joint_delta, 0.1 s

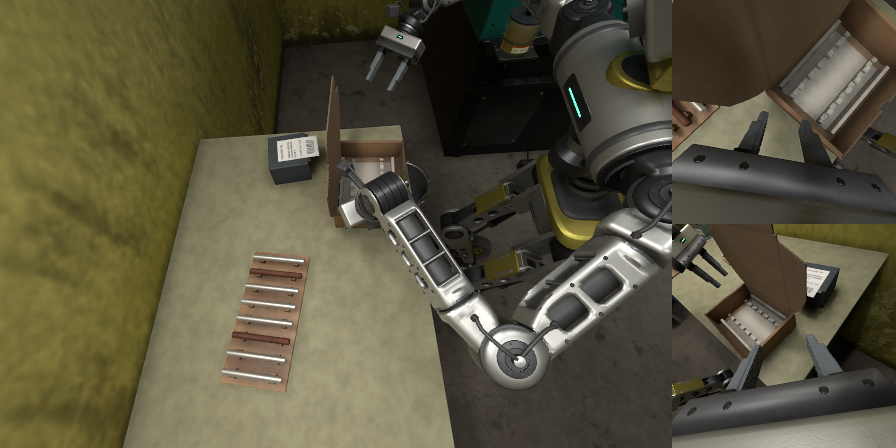R joints 76 82 -76 117 -69 43 -30, 454 -234 182, 46 64 -62, 81 -59 0, 60. L joints 64 44 -59 104 -105 81 -5, 493 133 114, 25 -34 -91, -85 -53 -3, 44. Torso joints 386. Base. Camera 462 485 723, 11 -47 -88, -99 -10 -7

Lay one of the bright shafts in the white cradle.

R500500500500499500501500 L486552518513486486546491 B500500500
